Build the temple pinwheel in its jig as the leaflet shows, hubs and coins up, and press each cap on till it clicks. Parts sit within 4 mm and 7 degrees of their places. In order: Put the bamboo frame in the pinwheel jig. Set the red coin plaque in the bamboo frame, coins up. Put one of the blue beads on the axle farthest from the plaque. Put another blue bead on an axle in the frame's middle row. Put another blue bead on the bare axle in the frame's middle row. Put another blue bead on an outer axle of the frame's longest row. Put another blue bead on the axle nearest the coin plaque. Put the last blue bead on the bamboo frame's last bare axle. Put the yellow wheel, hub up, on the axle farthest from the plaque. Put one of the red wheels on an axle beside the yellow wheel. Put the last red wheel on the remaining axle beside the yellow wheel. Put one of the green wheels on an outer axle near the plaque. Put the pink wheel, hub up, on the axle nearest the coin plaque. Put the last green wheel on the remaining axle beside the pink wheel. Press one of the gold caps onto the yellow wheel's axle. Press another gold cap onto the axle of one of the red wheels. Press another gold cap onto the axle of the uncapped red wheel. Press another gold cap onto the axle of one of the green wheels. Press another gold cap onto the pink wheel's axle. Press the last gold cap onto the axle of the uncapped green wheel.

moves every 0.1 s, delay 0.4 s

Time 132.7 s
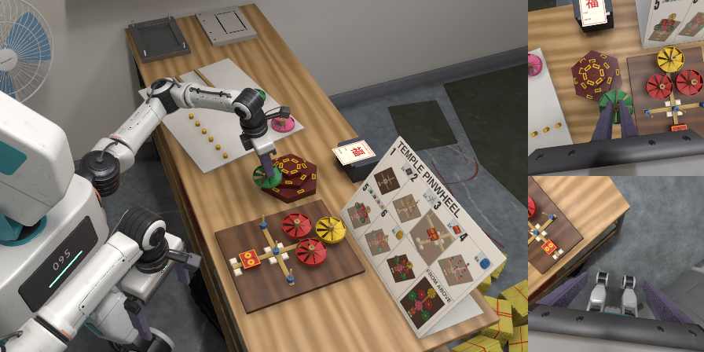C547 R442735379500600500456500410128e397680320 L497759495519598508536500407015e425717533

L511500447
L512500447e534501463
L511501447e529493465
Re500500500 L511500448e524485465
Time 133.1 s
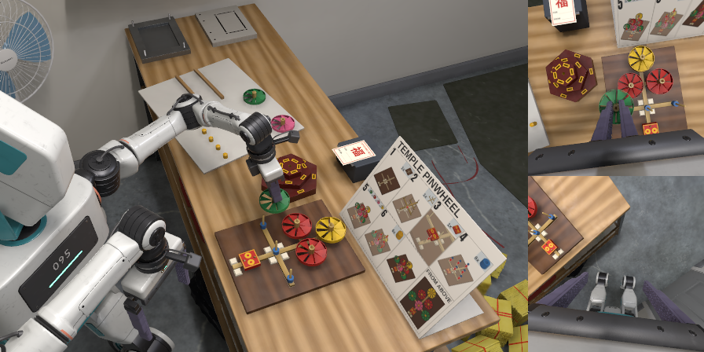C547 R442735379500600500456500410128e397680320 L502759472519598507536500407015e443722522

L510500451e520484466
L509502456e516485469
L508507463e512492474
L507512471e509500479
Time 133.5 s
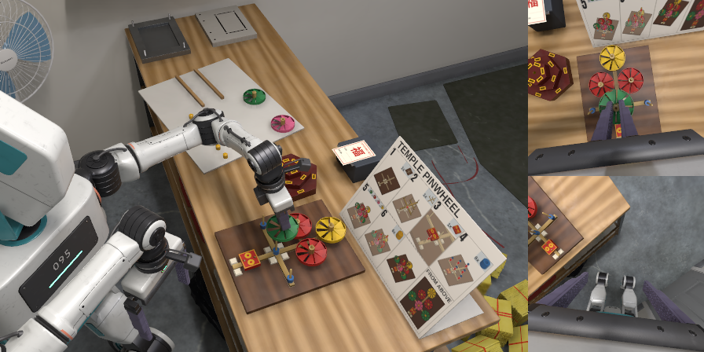C547 R442735379500600500456500410128e397680320 L507759449519598508536501407015e458722505

L504516482e505505488
L502515490
L501509496
hold
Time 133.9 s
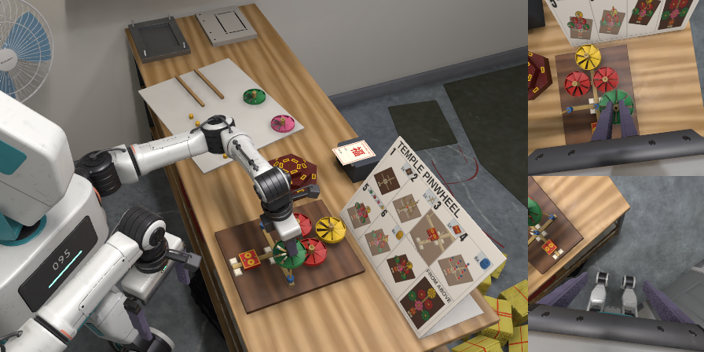C547 R442735379500600500456500410128e397680320 L510761431519598508536500407015e465716491

hold
hold
L499503500
L499506500
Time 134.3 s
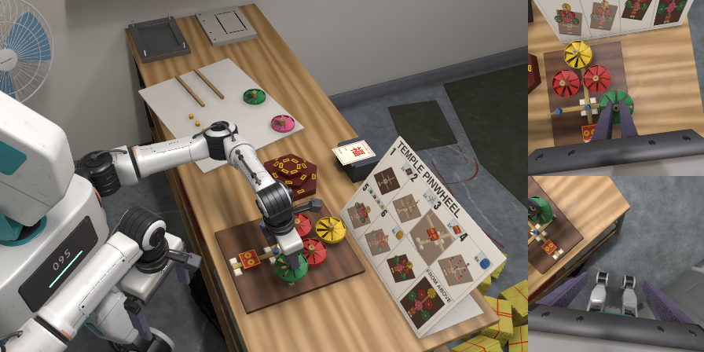C547 R442735379500600500456500410128e397680320 L511766427519598507536500407015e467718487

L500508500
L500510500
L500515500
L500520500
L500519500
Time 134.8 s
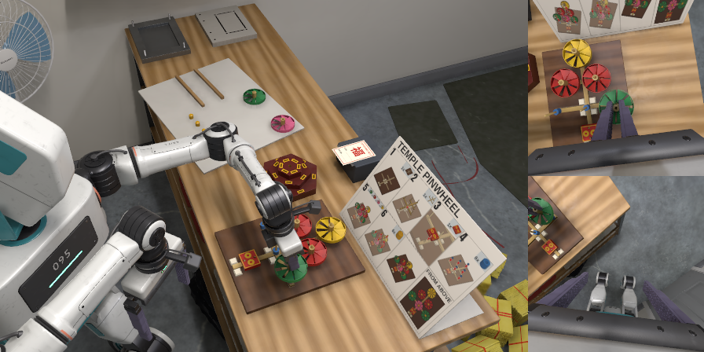C547 R442735379500600500456500410128e397680320 L511768427519598507536500407015e467718488

L500515500499500500515
L500508500
hold
hold
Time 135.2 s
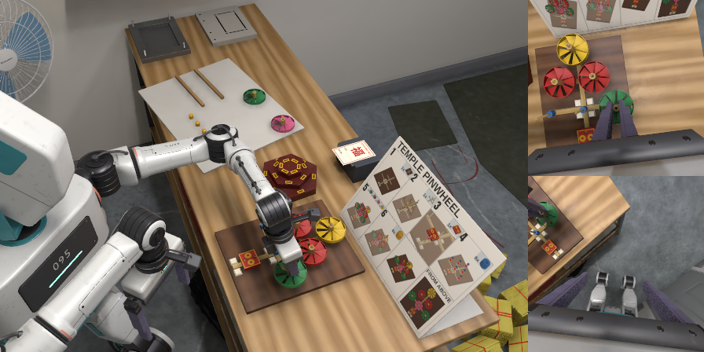C547 R442735379500600500456500410128e397680320 L511775427519598507536500407015e466721488

hold
hold
hold
hold
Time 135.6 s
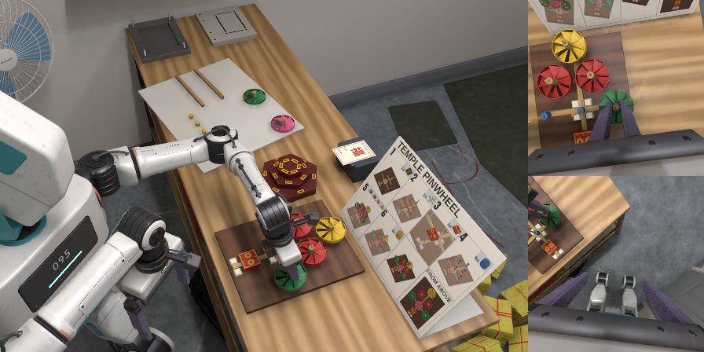C547 R442735379500600500456500410128e397680320 L511778427519598507536499407029e466723489

L500492500
L500482501
L500470503
L500464510501500500503
L500472525501500499500e493487516
L500486540501499498500
L500496549
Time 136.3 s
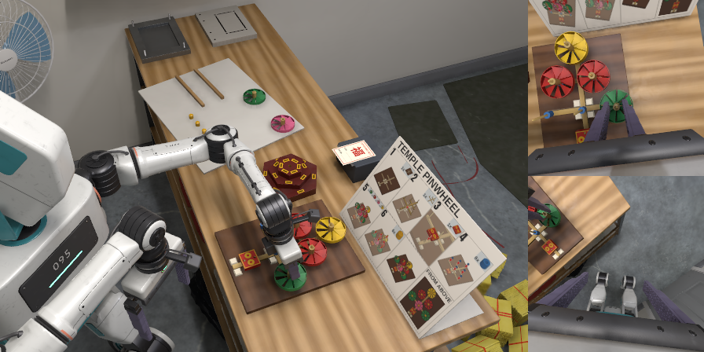C547 R442735379500600500456500410128e397680320 L511774427519598507536499407030e466722489

L500500553501499499500
L500501554501499498500
L499500555501499498500
L499500555501499499500
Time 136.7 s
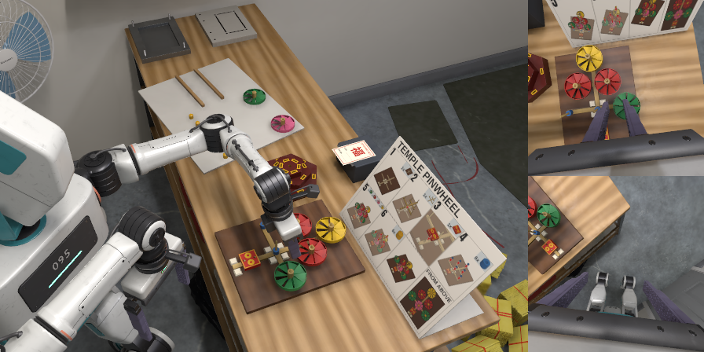C547 R442735379500600500456500410128e397680320 L511763437521597508537499407033e463717496

L500501554501499499500
L500501554502499498500
L500501555502499498500
L500501554501499498500
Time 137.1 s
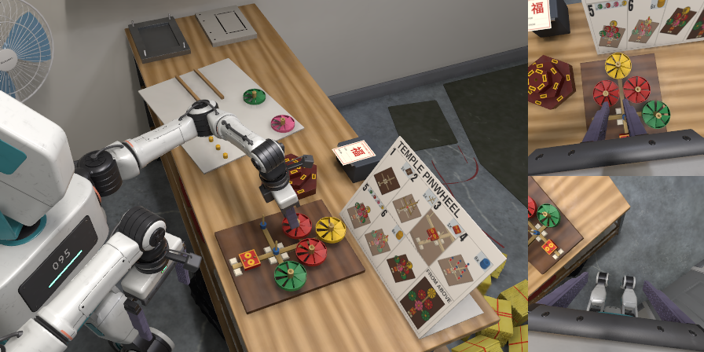C547 R442735379500600500456500410128e397680320 L511762461524597509538499407033e452719513

L500501554501499498500
L499500554501499498500
L500500555501499498500e475501514
L500501555502499498500e478502511
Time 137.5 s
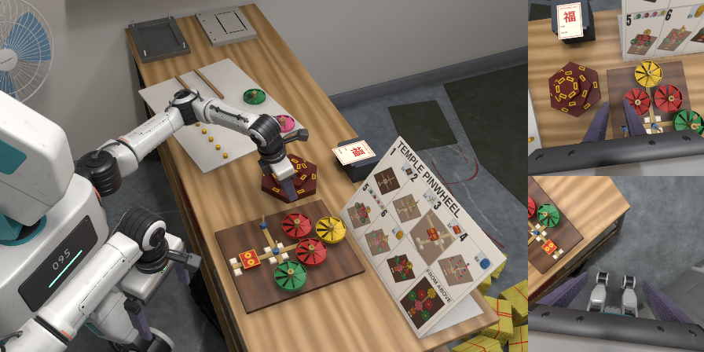C547 R442735379500600500456500410128e397680320 L511763485526596511539500408033e439719524

L500501554502499498500e480502509
L499501554501499498500e483502508
L499501554501499498500
L500501554501499498500
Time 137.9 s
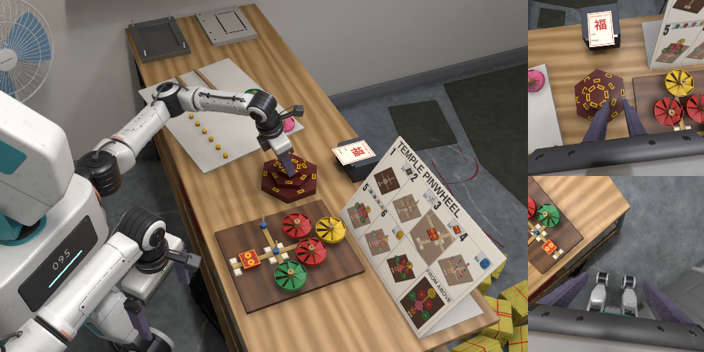C547 R442735379500600500456500410128e397680320 L511763508529595512540499408033e427719532

L500500554502499498500
L500500554502499498500
L500501554502498498500
L500502554502498497500
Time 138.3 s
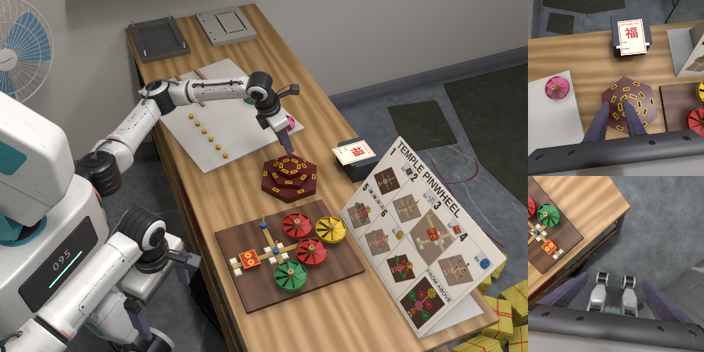C547 R442735379500600500456500410128e397681320 L511764532531594513541499409033e419720535

L500504553502498496500
L500508549
L501514543
L501522535501500499500
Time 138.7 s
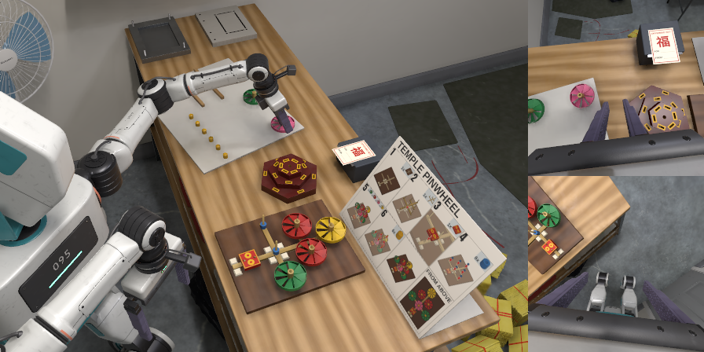C547 R442735379500600500456500410128e397681320 L511764556533593515542500409033e417720536

L501528528
L501525517
L501519507
L500510501
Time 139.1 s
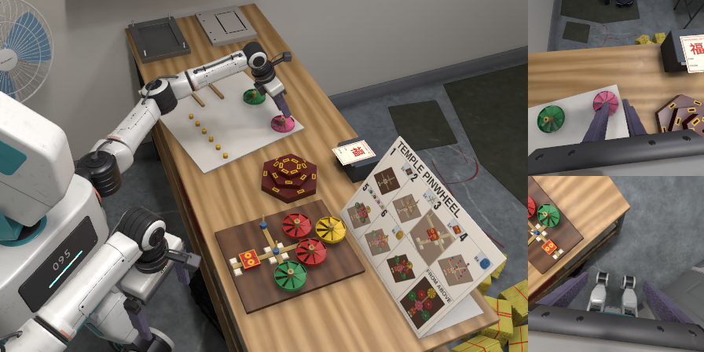C547 R442735379500600500456500410128e397681320 L511768578536592517544499410033e421719534

L500503500501499500500
hold
hold
L500500500
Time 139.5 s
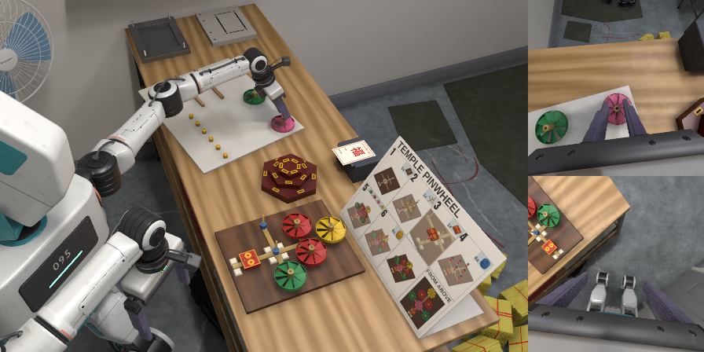C547 R442735379500600500456500410128e397681320 L511778586536592517543499410033e424720533

hold
L500503500
L501507499
L501510499
L500510499
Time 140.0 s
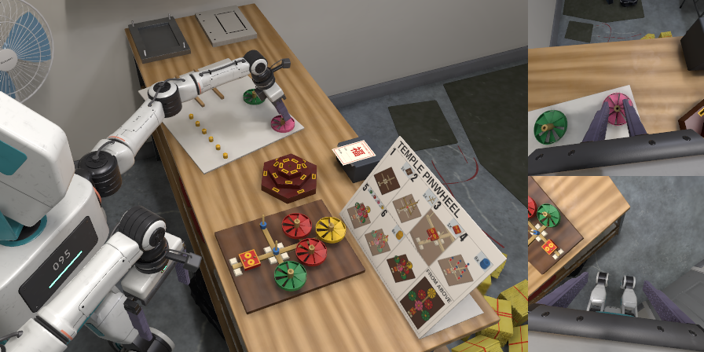C547 R442735379500600500456500410128e397681320 L511779586536591518544500410033e424720533

L500507500
hold
L500501500
L500500500500500500468
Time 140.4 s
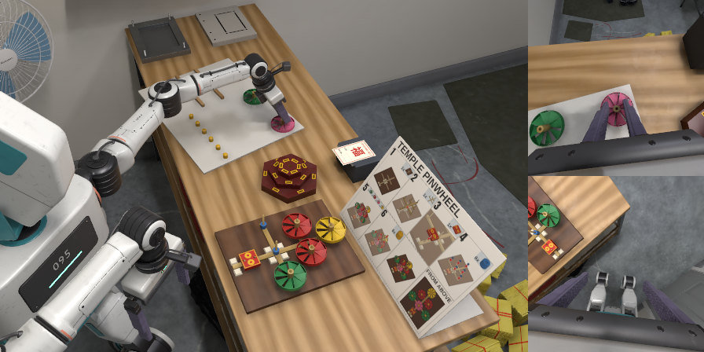C547 R442735379500600500456500410128e397681320 L512782586536591518544500410033e424720533

hold
L500500500
hold
hold
hold
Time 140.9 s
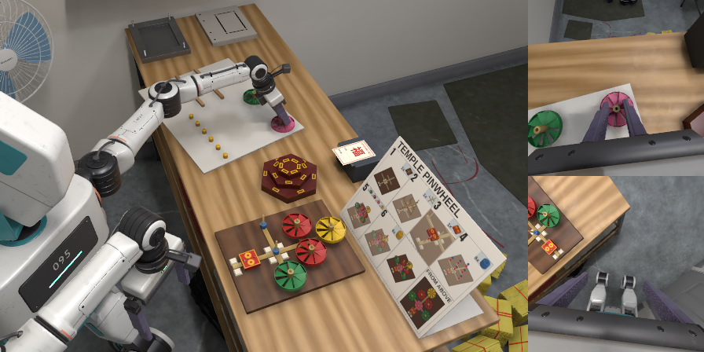C547 R442735379500600500456500410128e397681320 L511783586536591518544500410033e424720533

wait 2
L500492500
L500482500
L500467498
L500456494
L499454482500500500500
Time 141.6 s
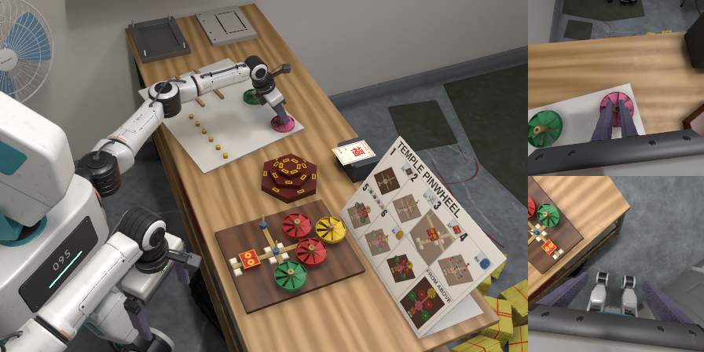C547 R442735379500600500456500410128e397681320 L512784586536591518544500410015e424720533

L499460469e489501505
L498474457500501500500e484503507
L497488449e481503507
L496497444499502501500e483503506
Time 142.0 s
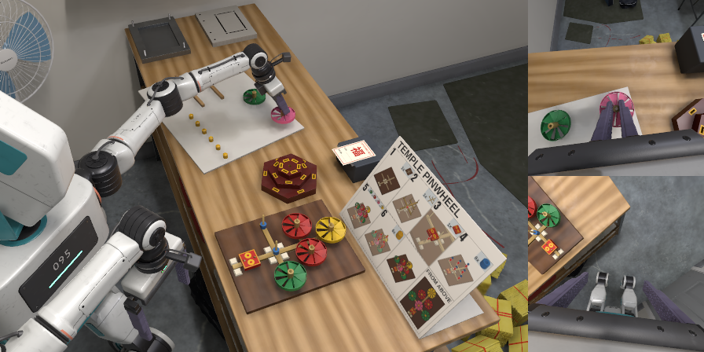C547 R442735379500600500456500410128e397681320 L512770585537591518544500410015e424719533

L496500443
L497502443
L497502443499502501500
L496502443
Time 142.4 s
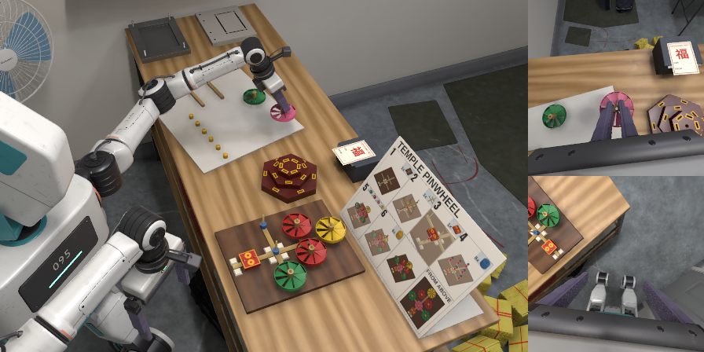C547 R442735379500600500456500410128e397680320 L511758567537591519544501410015e417720536

L496501443
L497501443499501500500
L497502442499502500500
L497502443
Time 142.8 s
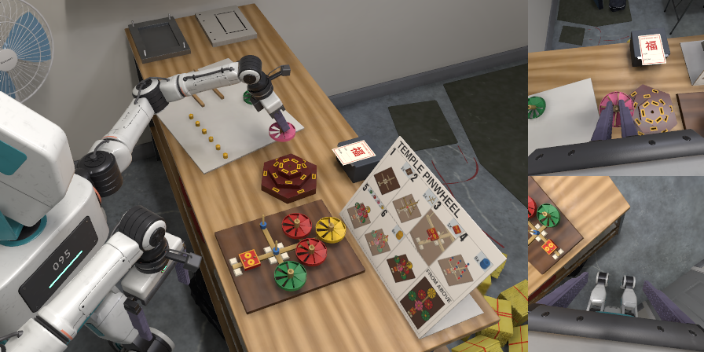C547 R442735379500600500456500410128e397681320 L509758543537591518542501409015e413720537

L497501444499501501500
L497500444499501501500
L497500444
L497500444500502500500
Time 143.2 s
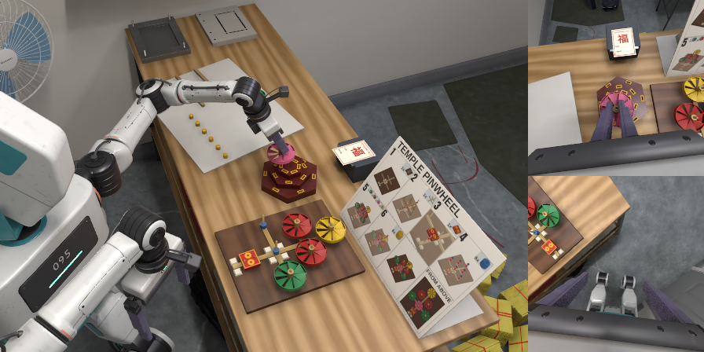C547 R442735379500600500456500410128e397681320 L508758519538591517540500409015e417720536

L497501445
L497501445e535498477
L497500445499501501500e534496474
L497501447499502500500e533497472
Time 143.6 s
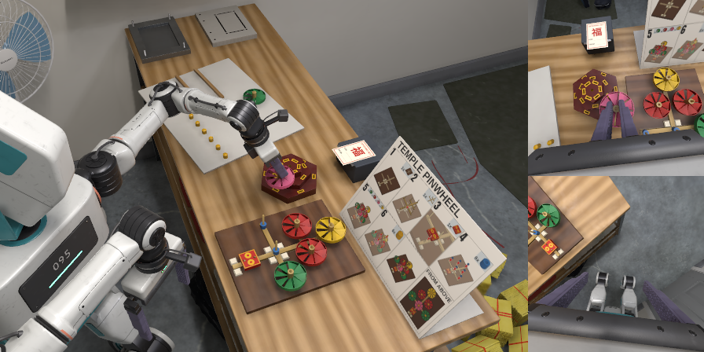C547 R442735379500600500456500410128e397681320 L506758494538591516539500408015e428719531

L497503452500502500500e529498473
L498507459
L499511468
L499515480
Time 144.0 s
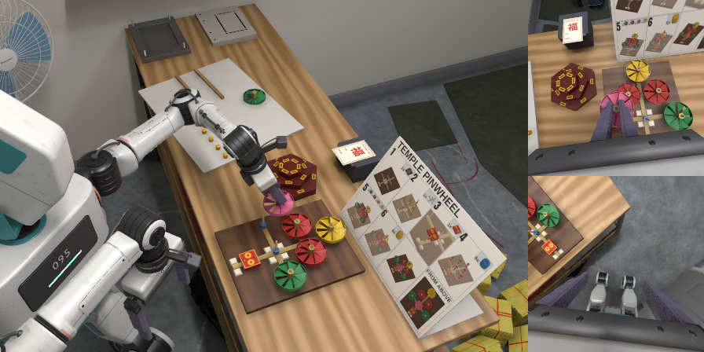C547 R442735379500600500456500410128e397680320 L504758470538591516538500407015e443718521

L499516490
L500510496
hold
L500500500
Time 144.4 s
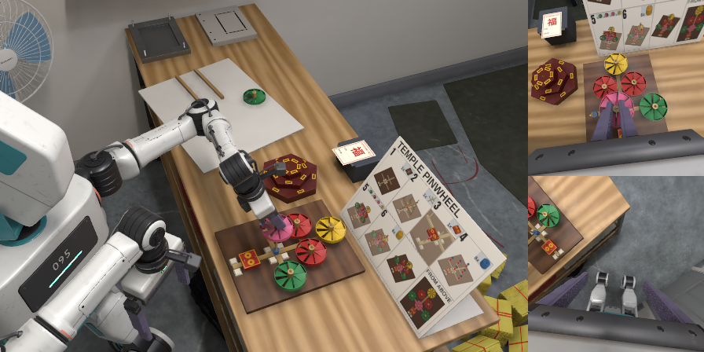C547 R442735379500600500456500410128e397680320 L503761452538591515536501407015e454718510

hold
hold
L500503500499500500500
L499506500
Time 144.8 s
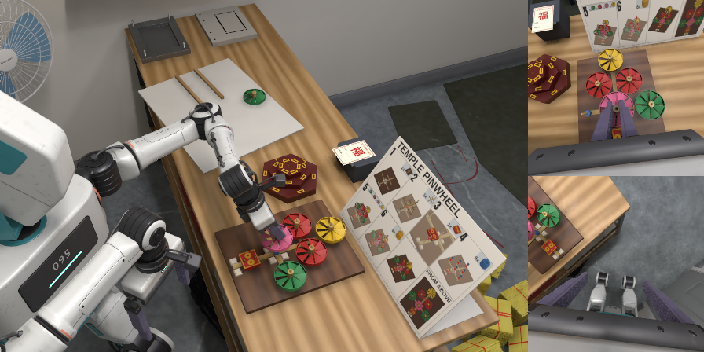C547 R442735379500600500456500410128e397680320 L503765449538591515536500407015e455720509

L499507500
L500509500
L500515500
L500520500
L500519500
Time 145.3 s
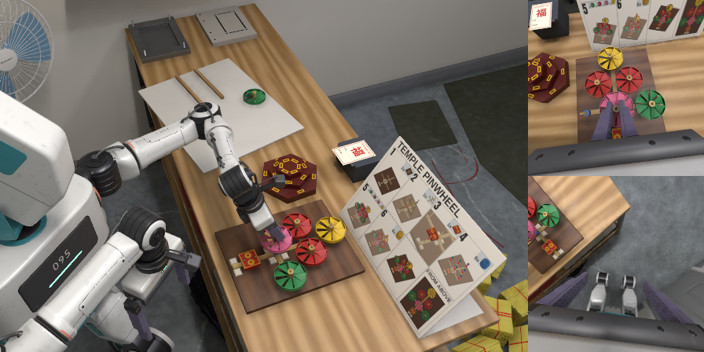C547 R442735379500600500456500410128e397680320 L503767449538591514536499407015e455720509

L500514500500500500515
L500507500
hold
hold
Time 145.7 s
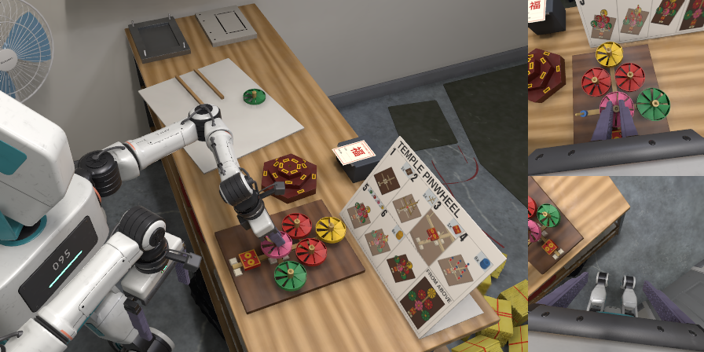C547 R442735379500600500456500410128e397680320 L503774449538591514536500407015e454722510

L500500500
hold
hold
hold
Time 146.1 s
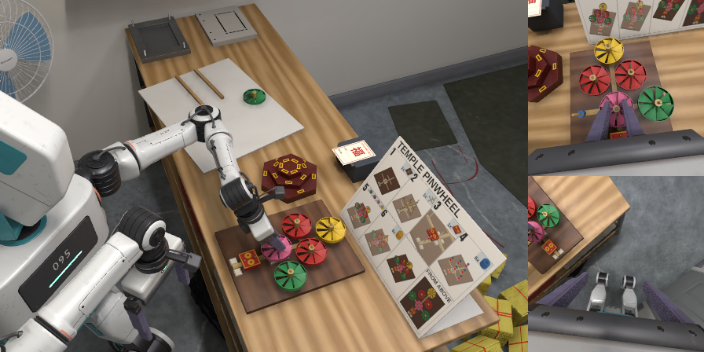C547 R442735379500600500456500410128e397680320 L503777449538591514536499407030e454723510

L500492500
L500482500
L499470504
L498465511500500500503
L497473527501498499500
L496487543501496498500
L495496552501496498500
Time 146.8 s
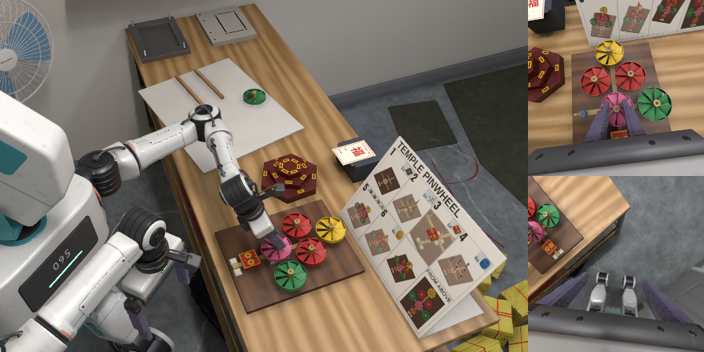C547 R442735379500600500456500410128e397680320 L503773449538591514536499407030e454722510

L495500555502496498500
L494501556502496498500
L494501556502496498500
L494500556502496498500
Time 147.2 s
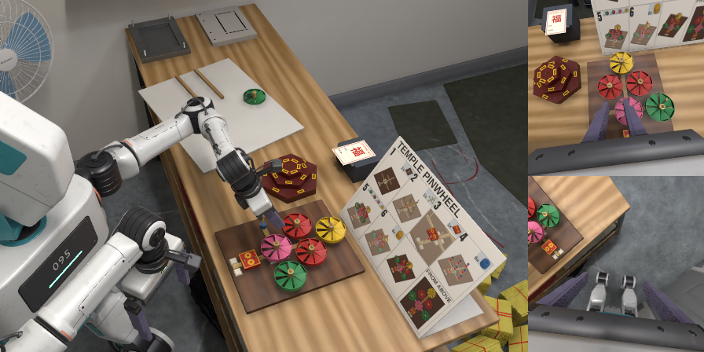C547 R442735379500600500456500410128e397680320 L502762460539591516539499408033e448720517

L495500555502496498500e459502518
L495500555502496498500e461505515
L494501555501496498500
L493501556501496498500
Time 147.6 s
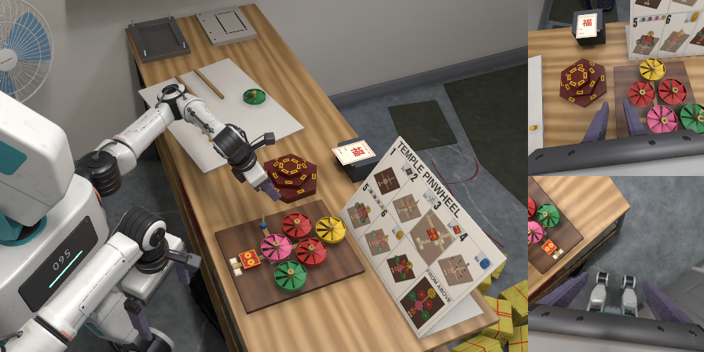C547 R442735379500600500456500410128e397680320 L499762485541589520544500410033e429719531

L494501556502495498500
L495500555502495498500
L494500555502496498500e473503503
L493500556502496498500e476506500
